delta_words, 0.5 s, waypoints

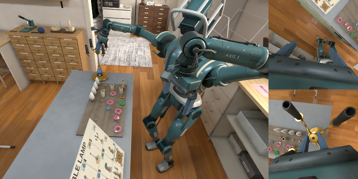R -264 500 1122, -43 89 -16, -35 0 94, 29. L 170 362 406, 0 100 0, -40 0 92, 110. Base. Camera 763, 3 62 79, 100 -5 0

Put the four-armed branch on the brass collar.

R down 63 tipaway 0 close 28 L right 0 B500500500
